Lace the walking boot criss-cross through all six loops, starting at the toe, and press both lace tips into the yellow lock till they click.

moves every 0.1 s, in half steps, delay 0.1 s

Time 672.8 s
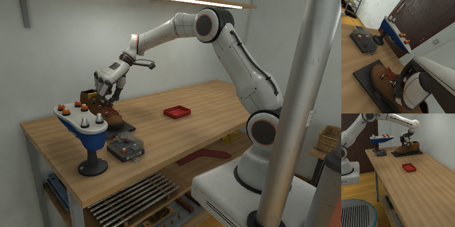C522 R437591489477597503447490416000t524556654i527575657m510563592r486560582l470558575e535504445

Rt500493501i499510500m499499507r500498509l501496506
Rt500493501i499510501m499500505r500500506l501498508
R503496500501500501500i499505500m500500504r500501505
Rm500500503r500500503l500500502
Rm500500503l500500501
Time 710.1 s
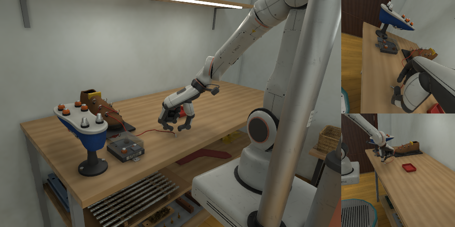C522 R512608467500600500400500493004t524548655i526585657m509562606r486557594l470556585e578480400

R511502512500496500500
R505500506500498500500
hold
R500500500
hold
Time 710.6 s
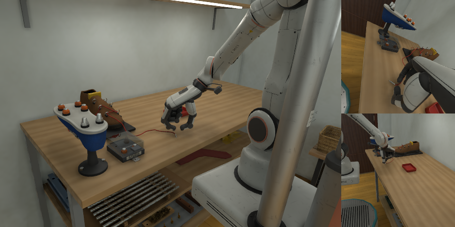C522 R514608469500600500401500489004t524548655i526585657m509562606r486557594l470556585e578480402

hold
hold
hold
hold
hold
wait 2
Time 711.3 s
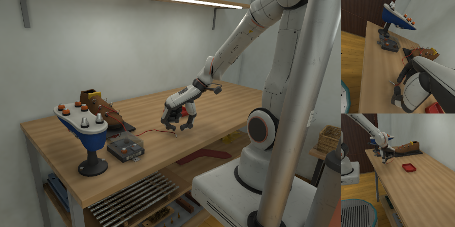C522 R514608469500600500401500489004t524548655i526585657m509562606r486557594l470556585e578480402

hold
hold
hold
hold
hold
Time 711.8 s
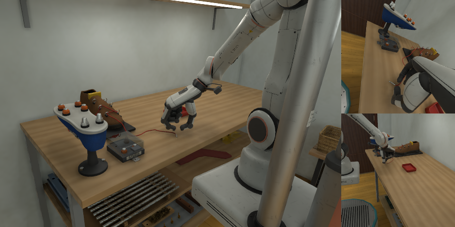C522 R514608469500600500401500489004t524548655i526585657m509562606r486557594l470556585e578480402

hold
hold
hold
hold
hold
hold
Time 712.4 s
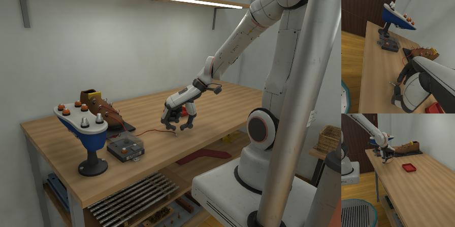C522 R514608469500600500401500489004t524548655i526585657m509562606r486557594l470556585e578480402

hold
hold
hold
hold
hold
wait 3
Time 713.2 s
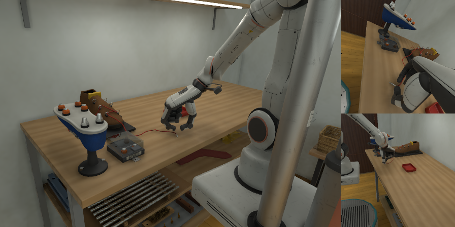C522 R514608469500600500401500489004t524548655i526585657m509562606r486557594l470556585e578480402

hold
hold
hold
hold
hold
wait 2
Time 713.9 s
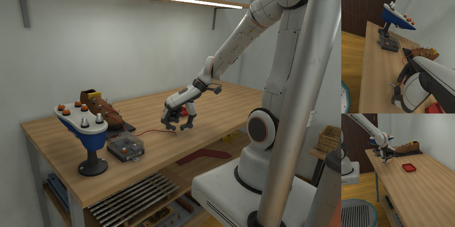C522 R514608469500600500401500489004t524548655i526585657m509562606r486557594l470556585e578480402

hold
hold
hold
hold
hold
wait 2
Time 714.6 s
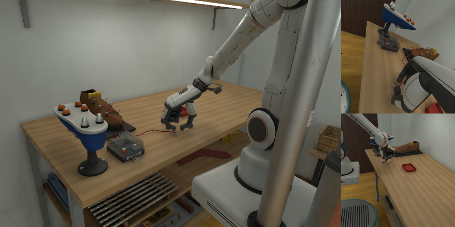C522 R514608469500600500401500489004t524548655i526585657m509562606r486557594l470556585e578480402

hold
hold
hold
hold
hold
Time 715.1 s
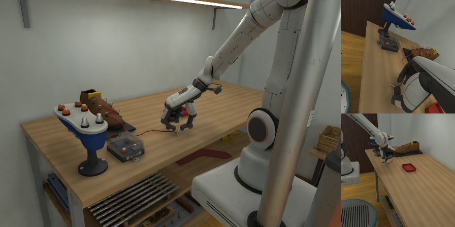C522 R514608469500600500401500489004t524548655i526585657m509562606r486557594l470556585e578480402

hold
hold
R507498510500488500500t500497500i499503500
R510498520501476499500
R510498526501474499500
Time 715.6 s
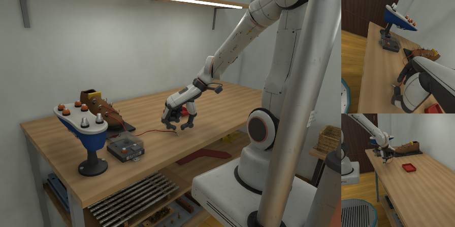C522 R515608471501600501402501481007t524546655i525587657m509562606r486557594l470556585e576480406

R509500524500476500500
R506500513499484499500
hold
R500498500
hold
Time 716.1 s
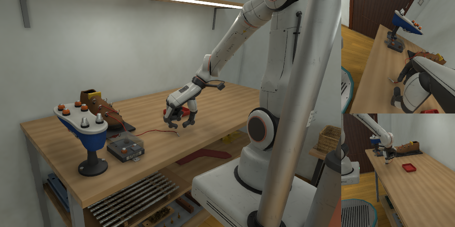C522 R516608474501600501405501469008t524545655i525588657m509562606r486557594l470556585e574481412

hold
hold
hold
hold
hold
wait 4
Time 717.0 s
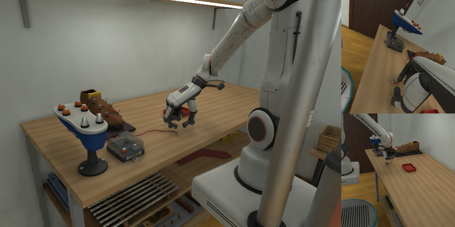C522 R516608474501600501405501469008t524545655i525588657m509562606r486557594l470556585e574481412

hold
hold
hold
hold
R499504496
R493510493501502501500
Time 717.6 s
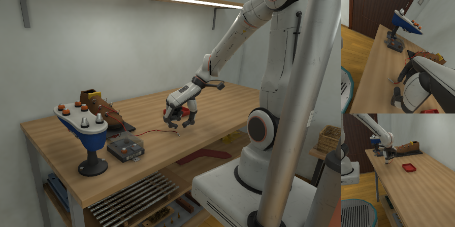C522 R516608474501600501405501469008t524545655i525588657m509562606r486557594l470556585e574481412

R491516490500504503500
R491520490
R492522491500502500500
R495520494
R497512497
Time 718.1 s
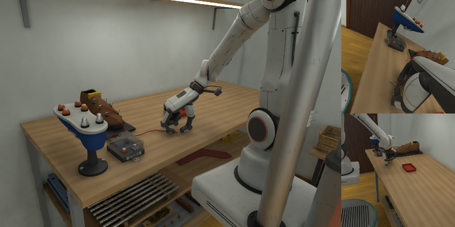C522 R513614472501600501404501471008t524545655i525588656m509562606r486557594l470556585e573481414

R499506499
hold
R501504499
hold
Ri499502502
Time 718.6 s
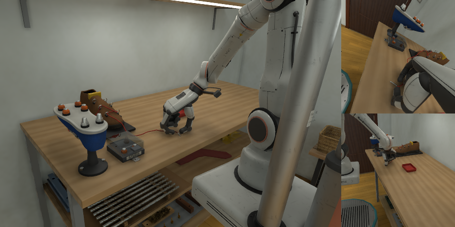C522 R513614472500600501404501471008t524545655i525587655m509562606r486557594l470556585e573481414

hold
hold
Ri499503502
Ri499503503
R501504499500500500500
hold
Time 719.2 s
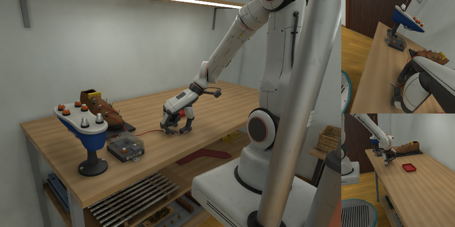C522 R513614472500600501404500472008t524545655i525587656m509562606r486557594l470556585e573481414

Ri499504503
hold
hold
Ri499505503
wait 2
Ri499505504
hold
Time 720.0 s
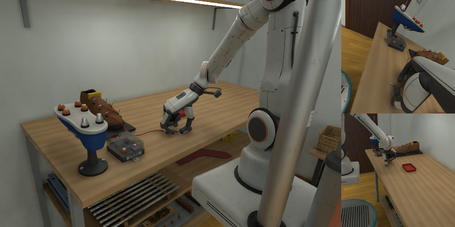C522 R513614472500600501404500472008t524545655i525587656m509562606r486557594l470556585e573481414

Ri498506504
R501506499
hold
hold
Ri498507504
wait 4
Ri498507504
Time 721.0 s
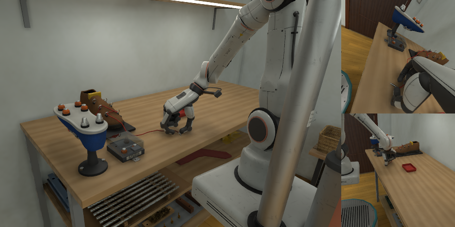C522 R513614472500600501404500472008t524545655i525587656m509562606r486557594l470556585e573481414

hold
Ri498508504
hold
hold
hold
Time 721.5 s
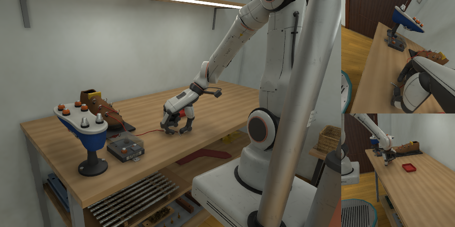C522 R513614472500600501404500472008t524545655i525588656m509562606r486557594l470556585e573481414

hold
Ri498508504
hold
hold
hold
